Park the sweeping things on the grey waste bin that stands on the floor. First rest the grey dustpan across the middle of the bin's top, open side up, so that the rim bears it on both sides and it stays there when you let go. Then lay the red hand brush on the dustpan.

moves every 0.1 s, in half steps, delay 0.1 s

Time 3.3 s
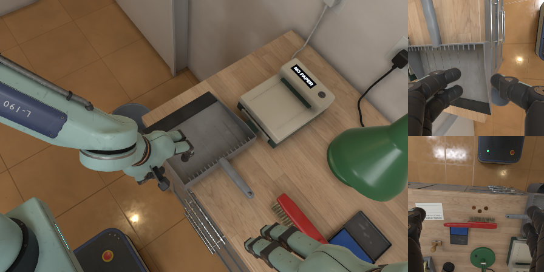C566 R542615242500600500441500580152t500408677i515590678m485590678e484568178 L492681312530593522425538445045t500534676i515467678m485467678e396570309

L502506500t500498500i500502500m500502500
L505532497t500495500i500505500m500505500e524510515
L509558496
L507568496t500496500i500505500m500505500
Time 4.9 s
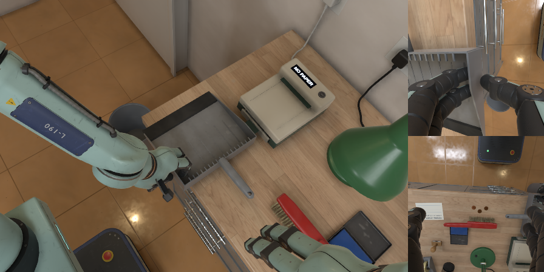C566 R542615242500600500441500580152t500408677i515590678m485590678e484568178 L493700312530593522425538446007t500517676i515487678m485487678e410575314

Lt500496500i500505500m500505500
Lt500496500i500505500m500505500
Lt500495498i500504498m500503498
Lt500487494i500510495m500510495
L500498500502500498500t500478488i500516491m500516491
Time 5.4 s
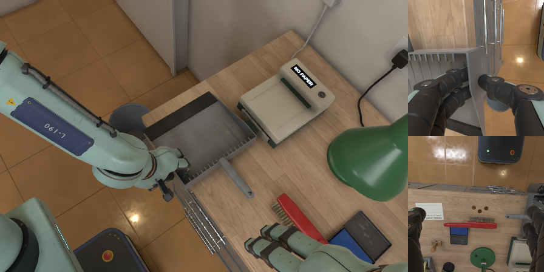C566 R542615242500600500441500580152t500408677i515590678m485590678e484568178 L493700312530593522425538446001t500514677i515491678m485491678e410575314

L500484500508500488500t500478488i500517491m500517491
L498470498514500480500t500478489i500518492m500518492
L495464497519500475500
L497462497517500476500i500519491
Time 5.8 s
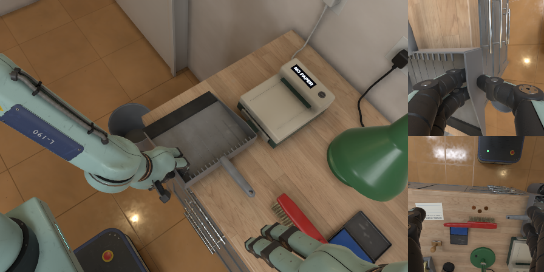C566 R542615242500600500441500580152t500408677i515590678m485590678e484568179 L493697312539588528429548448000t500512675i515491678m485491678e405572310

L499446496511500485500m500520490
L500440498505500495500
L500458500
hold
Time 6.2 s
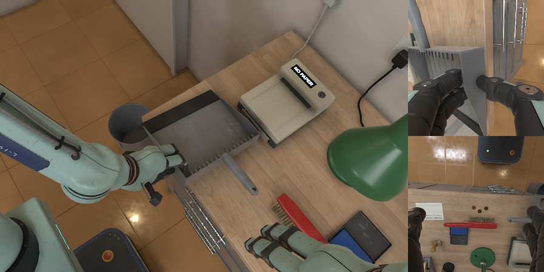C566 R542615242500600500441500580152t500408677i515590678m485590678e484568179 L493686311546582533434557452000t500512675i515490679m485490679e397569307

hold
hold
L514474515
L528448535503498497500t500480490i500521489m500522488
